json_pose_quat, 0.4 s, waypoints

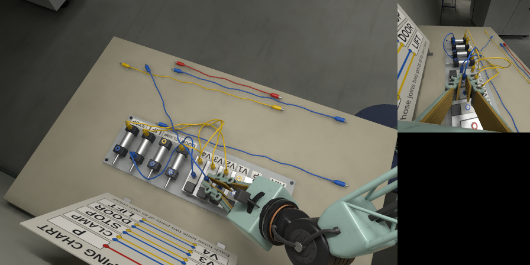R 725 691 102, 68 -17 -71, -25 -97 -1, 12. Camera 647 814 839, 22 -31 -92, -90 -42 -8
{"arm": {"position": [0.725, 0.691, 0.102], "rotation": [0.046, 0.918, -0.118, 0.377], "gripper": 0.012}}

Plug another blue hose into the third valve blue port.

{"arm": {"position": [0.726, 0.690, 0.095], "rotation": [0.046, 0.917, -0.118, 0.378], "gripper": 0.000}}
